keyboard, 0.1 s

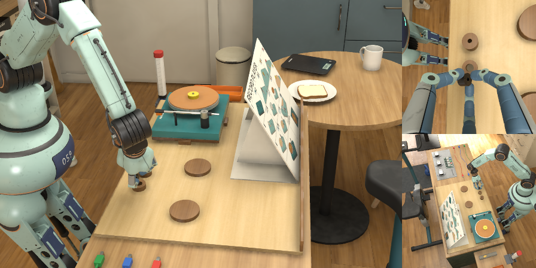R -209 791 1084, -10 86 50, 73 40 -55, 18, tips 0 -18 146, 10 6 144, -18 12 146. Base. Camera 869, -2 53 85, 100 5 0

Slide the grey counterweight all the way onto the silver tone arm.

> d3 w8 k3 q1 j3 x15
